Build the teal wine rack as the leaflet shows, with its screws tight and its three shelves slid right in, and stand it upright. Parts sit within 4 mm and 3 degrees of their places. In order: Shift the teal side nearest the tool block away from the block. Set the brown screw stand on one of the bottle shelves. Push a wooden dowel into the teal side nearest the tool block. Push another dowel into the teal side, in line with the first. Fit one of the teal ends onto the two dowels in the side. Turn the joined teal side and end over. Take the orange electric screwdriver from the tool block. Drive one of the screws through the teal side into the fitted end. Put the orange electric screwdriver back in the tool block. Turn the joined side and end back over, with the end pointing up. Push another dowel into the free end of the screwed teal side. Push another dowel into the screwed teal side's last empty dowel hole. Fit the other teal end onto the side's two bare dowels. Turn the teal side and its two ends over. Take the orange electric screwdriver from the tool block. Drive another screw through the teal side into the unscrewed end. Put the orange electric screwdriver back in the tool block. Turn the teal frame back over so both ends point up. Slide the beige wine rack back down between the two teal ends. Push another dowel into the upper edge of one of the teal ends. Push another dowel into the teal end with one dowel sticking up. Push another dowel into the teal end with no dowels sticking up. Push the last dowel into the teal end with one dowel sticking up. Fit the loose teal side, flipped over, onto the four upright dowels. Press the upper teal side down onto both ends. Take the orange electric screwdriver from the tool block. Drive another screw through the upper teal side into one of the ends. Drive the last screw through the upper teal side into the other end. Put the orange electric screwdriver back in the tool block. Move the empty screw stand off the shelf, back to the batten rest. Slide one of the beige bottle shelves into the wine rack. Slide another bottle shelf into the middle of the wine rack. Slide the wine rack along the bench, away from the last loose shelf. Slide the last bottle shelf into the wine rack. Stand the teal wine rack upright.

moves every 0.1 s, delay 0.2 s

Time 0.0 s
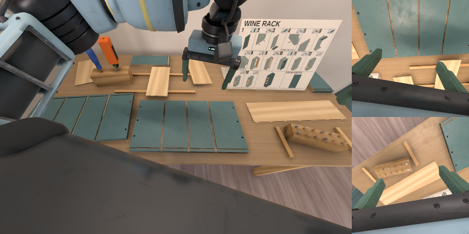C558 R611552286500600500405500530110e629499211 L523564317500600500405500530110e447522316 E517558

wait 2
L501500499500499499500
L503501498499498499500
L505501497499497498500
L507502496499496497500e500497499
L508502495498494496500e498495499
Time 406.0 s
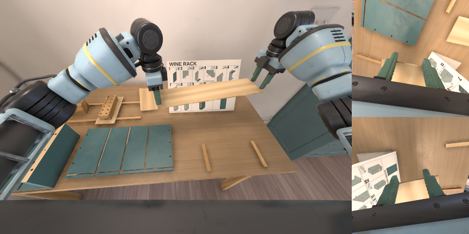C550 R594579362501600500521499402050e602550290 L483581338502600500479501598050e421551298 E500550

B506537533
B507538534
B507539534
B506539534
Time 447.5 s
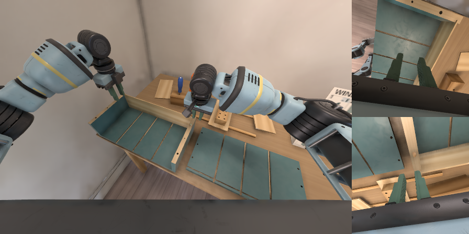C550 R531604337507599516409500542019e594561292 L437590352500600501536500593030e397553288 E500550

R544508532
R544508532e514495494
R544508532
R544507531
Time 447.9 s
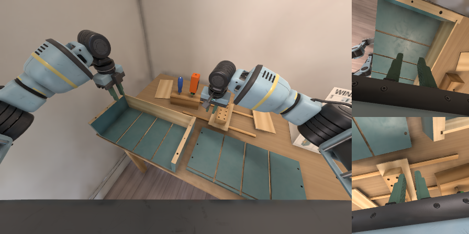C550 R549608350507599515409500542019e601560289 L437590352500600501536500593030e397553288 E500550

R544509531
R543509531
R539510528
R534512524
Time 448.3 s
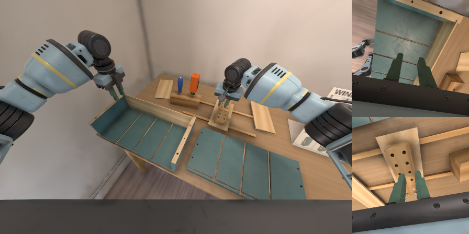C550 R566611362507599515409500542019e603560288 L437590352500600500536500593030e397553288 E500550

R522512517
R511511509
R503506503
hold
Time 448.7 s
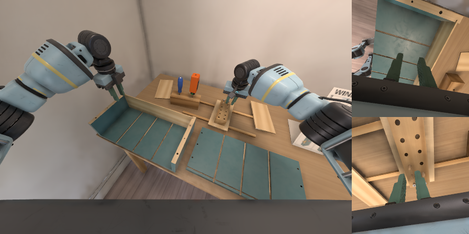C550 R579616371507599515409500542019e600560289 L437590352500600500536500593030e397553288 E500550

hold
hold
R500501500
hold
R499501500
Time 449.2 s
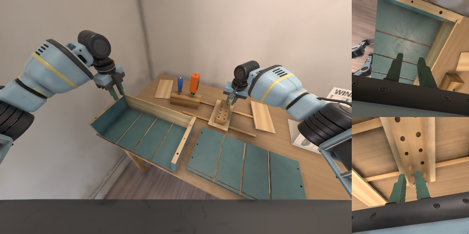C550 R579616371507599516409500542019e600561289 L437590352500600501536500593030e397553288 E500550

hold
hold
hold
R500503500
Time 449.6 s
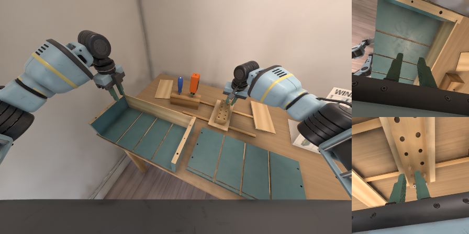C550 R579617371507599516409500542019e600561289 L437590352500600500536500593030e397553288 E500550

R500506500
R500511499
R501514499
R501515499
R500513500e499502500
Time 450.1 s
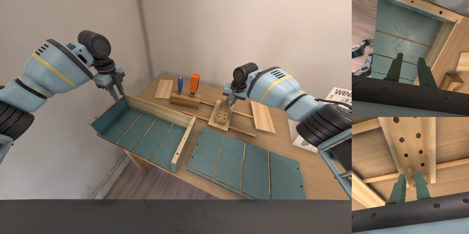C550 R579620371507599516409500542019e599563289 L437590352500600500536500593030e397553288 E500550

R500510500
R500505500
R500502500
hold
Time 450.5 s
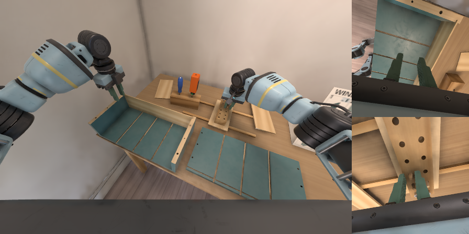C550 R579625371507599515409500542019e599564289 L437590352500600500536500593030e397553288 E500550

hold
R500501500500500500481
hold
hold
hold
